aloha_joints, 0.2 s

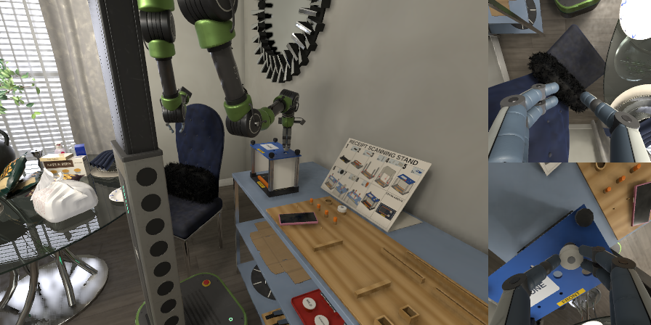R joints -19 17 88 15 -73 155, 583 -27 251, -6 -5 -100, -72 -69 8, 26, tips 0 -21 144, 12 22 146, -12 22 146. L joints 59 12 95 -42 -109 -94, 248 639 254, 0 0 -100, -93 37 0, 32, tips 0 25 145, 12 -25 146, -12 -25 147. Torso joints 831. Base. Camera -256 -867 582, 53 77 -34, 82 -57 -2
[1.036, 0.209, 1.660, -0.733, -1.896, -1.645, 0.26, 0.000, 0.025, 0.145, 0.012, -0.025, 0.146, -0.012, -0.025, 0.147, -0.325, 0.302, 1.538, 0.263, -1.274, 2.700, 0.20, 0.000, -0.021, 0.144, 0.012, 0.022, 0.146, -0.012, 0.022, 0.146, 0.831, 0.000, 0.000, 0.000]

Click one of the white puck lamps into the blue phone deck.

[1.036, 0.209, 1.661, -0.733, -1.896, -1.646, 0.26, 0.000, 0.025, 0.145, 0.012, -0.025, 0.146, -0.012, -0.025, 0.147, -0.325, 0.300, 1.512, 0.263, -1.251, 2.693, 0.09, 0.000, 0.002, 0.135, 0.012, 0.000, 0.138, -0.012, 0.001, 0.138, 0.831, 0.000, 0.000, 0.000]
